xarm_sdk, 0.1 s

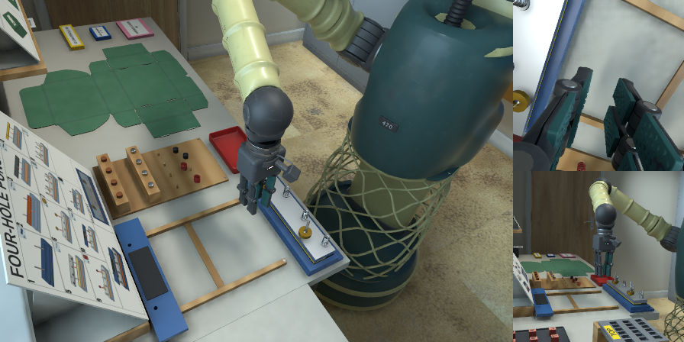R 695 -43 123, 0 0 -100, 99 -14 -1, 24. Base. Camera 1132 301 756, -55 -45 -70, -70 71 11
arm.set_servo_cartesian([694.7, -43.3, 123.1, -179.7, 0.0, 82.2])
arm.set_gripper_position(185)
base.move(0.0, 0.0, 0.0)

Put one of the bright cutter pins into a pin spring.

arm.set_servo_cartesian([719.7, -91.0, 119.9, -179.9, 0.1, 82.6])
base.move(-0.1, 0.1, 0.0)
